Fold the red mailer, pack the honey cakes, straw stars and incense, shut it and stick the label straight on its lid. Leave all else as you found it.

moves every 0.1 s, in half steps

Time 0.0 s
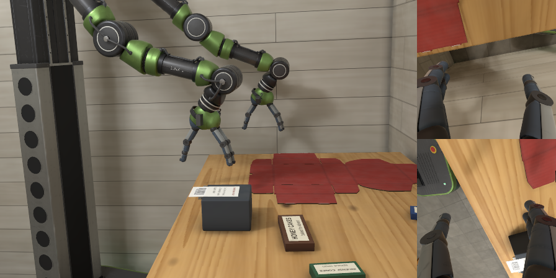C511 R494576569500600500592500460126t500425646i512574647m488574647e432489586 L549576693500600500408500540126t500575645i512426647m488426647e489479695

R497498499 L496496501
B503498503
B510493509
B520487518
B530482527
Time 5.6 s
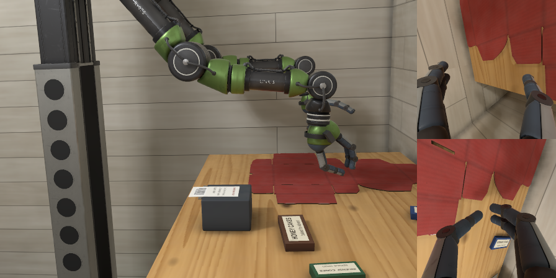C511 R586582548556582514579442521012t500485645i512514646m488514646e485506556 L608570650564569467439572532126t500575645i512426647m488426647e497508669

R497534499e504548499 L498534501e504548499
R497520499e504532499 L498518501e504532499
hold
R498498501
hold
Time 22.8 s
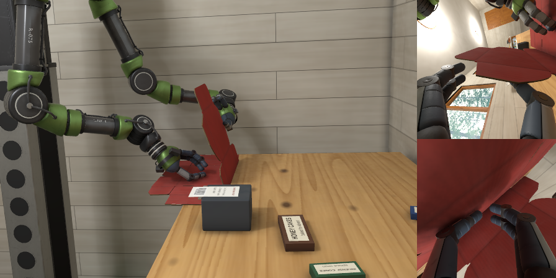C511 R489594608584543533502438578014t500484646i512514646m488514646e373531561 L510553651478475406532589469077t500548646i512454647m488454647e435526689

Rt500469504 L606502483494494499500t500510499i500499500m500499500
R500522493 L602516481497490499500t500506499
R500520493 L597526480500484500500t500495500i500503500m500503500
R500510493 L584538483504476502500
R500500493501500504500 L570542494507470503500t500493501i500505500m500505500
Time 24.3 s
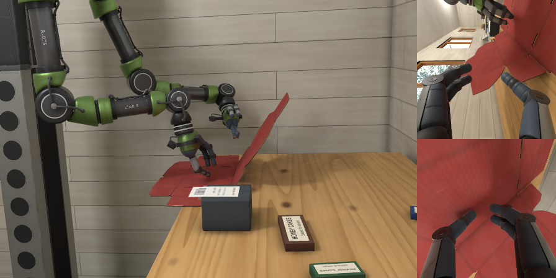C511 R495589601544579544530441575021t500476648i512514646m488514646e390532571 L519567660513510401505599511050t500534645i512467646m488467646e433527690

R520502482505490547500t500511497 L393516479547466546500t500493499i500506499m500506499
R516514487504492536500 L386518472546460541500t500500501i500501500m500501500
R509522492501496523500 L379520465544456538500t500496500i500504500m500504500
R501530494500498512500t500501500 L370522459540448529500t500496501i500504501m500504501
R498530497 L362526454536444519500t500495500
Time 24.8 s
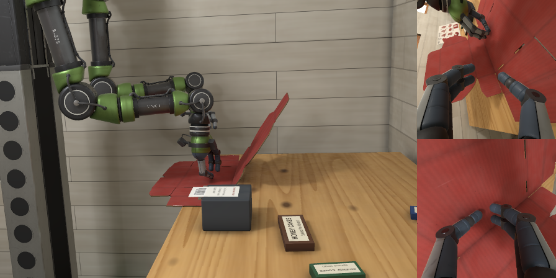C511 R498594599524585547538447576013t500484645i512514646m488514646e405531573 L494573654535548420468587538039t500528646i512472647m488472647e399532679

R499528498 L353532451530440506500t500495500i500505500m500505500
R498524501 L358534455521442496500t500495500i500505500m500505500
R499520503t500496502 L380534464511450488500t500495500i500506500m500506500
Rt500493503 L406532473505460485500t500495499i500504499m500504499
R501516504t500490504 L423532477501468483500t500499500i500501500m500501500
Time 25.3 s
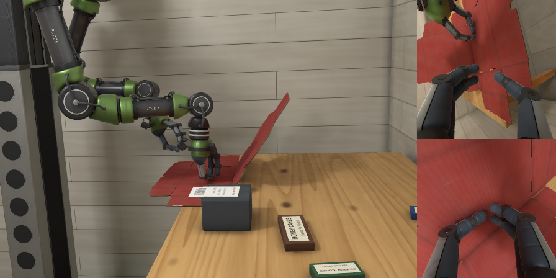C511 R497596598524585547538447576006t500491642i512514646m488514646e406531573 L469580646562556445457583536026t500522645i512479647m488479647e360521690

Rt500489505 L431532478499472484500t500497499i500503499m500503499
Rt500487506 L442534481496478483500t500488496i500510497m500510497
Rt500485506 L452534481495480484500t500499500i500501500m500501500
Rt500483507 L459536481493484486500t500489496i500509497m500509497
Rt500482507 L461534480493484486500t500504503i500498502m500498502
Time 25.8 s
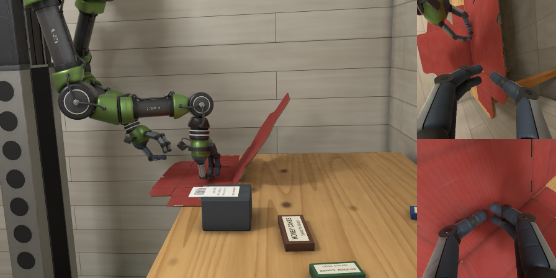C511 R497596598524585547538447576006t500491643i512514646m488514646e406531573 L456588642578545456463589526009t500512643i512486644m488486644e364515719

Rt500481507 L461536480493484486500t500496499i500503499m500503499
Rt500480507 L465544475491484482500t500505502i500496502m500496502
Rt500478507 L470556472487484477500t500493497i500506498m500505498
Rt500477507 L474564467485484474500t500502502i500498502m500498502
Rt500476506 L479570464484484472500t500498500i500502500m500502500
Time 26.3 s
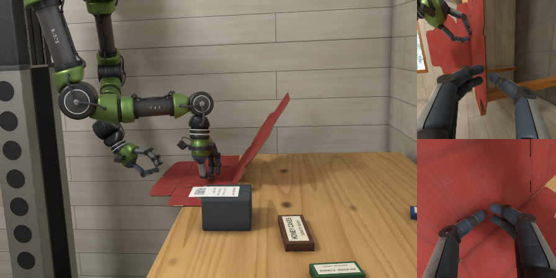C511 R498595599524585547538447576007t500490644i512514646m488514646e406531573 L449597637587531462474595517007t500512643i512487645m488487645e398519728

Rt500475506 L494580458482486469500t500504502i500497501m500497501
Rt500474506 L514584455480488470500i500499500m500500501
Rt500474506 L532566462485492477500i500499501
Rt500473506 L546540472491494487500
Rt500472506 L554516484497498495500
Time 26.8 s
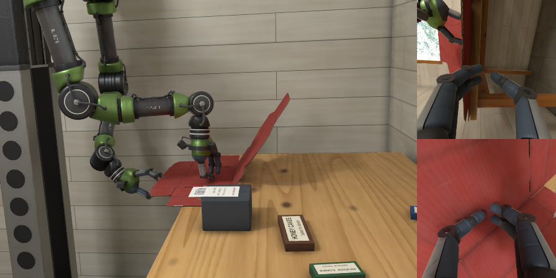C511 R498595599524585547538447576009t500489644i512514646m488514646e406531573 L454612628594507468494600503013t500515645i512485647m488485647e404529707

Rt500471506 L553502489
Rt500470506 L543496496500500500500
Rt500470506 L531496496
Rt500469506
hold
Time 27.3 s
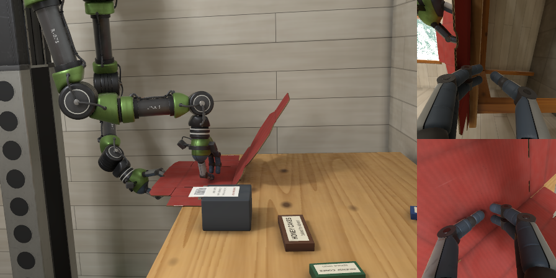C511 R498595599524585547538447576010t500488644i512514646m488514646e406531573 L461611627594506468494600502013t500515645i512485647m488486647e398529704

Rt500469506 L503500498
hold
Rt500468506 Lm500499500
L502498496499500503500
L498492494503500508500m500499499
Rt500467505 L495484489505498516500
R497522499 L489468483510498527500m500498500
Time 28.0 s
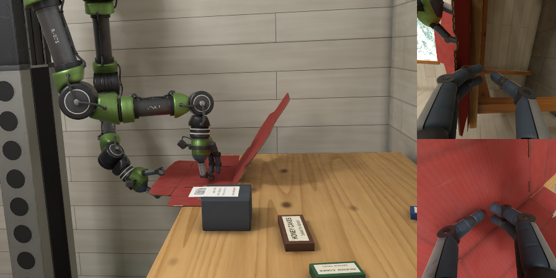C511 R498595599524585547538447576010t500487644i512514646m488514646e406531573 L460610627594510468490599503012t500515645i512485647m488487646e398529706

L486452478512498537500
Rt500467505 L489436479515498548500m500496501
L495428482517500556500
R496524498 L506422484518500560500m500494502
L519422485518502560500m500493502
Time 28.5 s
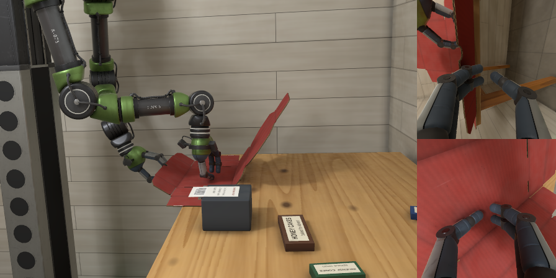C511 R498594599525585547538447576012t500485645i512514646m488514646e406531573 L458598624585545473457589514011t500515645i512485647m488489645e391526712

L534428487515502552500m500492502
L547436488513502542500
L559448488509500528500m500491503
L569462488505500516500
L576478488m500492503
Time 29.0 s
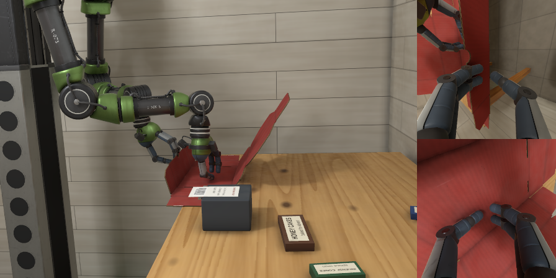C511 R498594599525584548538446575012t500485645i512514646m488514646e407531573 L466586622568570477434572522012t500515645i512485647m488486646e388529699

L576490488
Rt500469505 L570502490
L564510492m500491502
L551512493
L537514495m500489503
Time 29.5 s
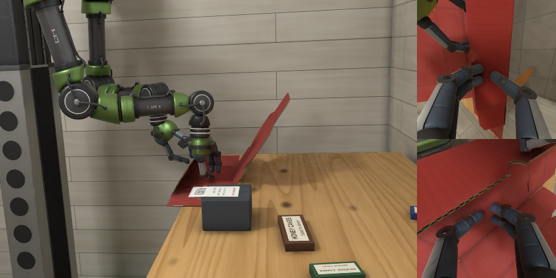C511 R498594599525584548538446575012t500485645i512514646m488514646e406531573 L480586620567571477433571522013t500515645i512485647m488486646e394531689

L524510496
L515508497m500492502
hold
Lm500495502
Lm500495502
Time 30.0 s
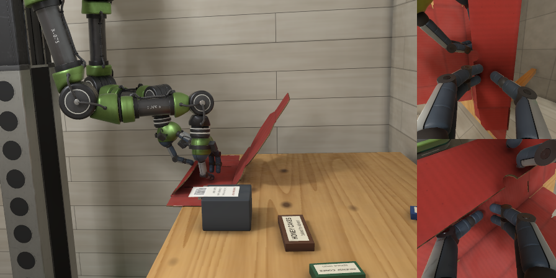C511 R498594599525584548538446575012t500485645i512514646m488514646e407531573 L482587619567570477433571522014t500515645i512485647m488483647e395532688

Lm500496502
Lm500496501
L503502501m500497501
L492498503
L474492505m500497501
L448490508m500498501
L427494509
